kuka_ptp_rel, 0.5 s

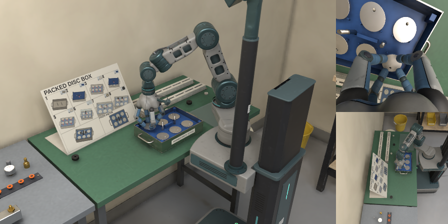R joints 39 -87 15 114 -1 52 -11, 417 155 71, -2 0 -100, 51 86 -1, 37, tips 0 -28 156, 28 0 156, 0 27 156, -27 0 156. Torso joints 577. Base. Camera -650 1221 1022, 57 -64 -51, -74 -67 0

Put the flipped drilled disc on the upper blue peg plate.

PTP_REL {A1 0.44, A2 -0.50, A3 1.85, A4 0.20, A5 0.03, A6 -2.01, A7 0.01}
GRIP(22.0)
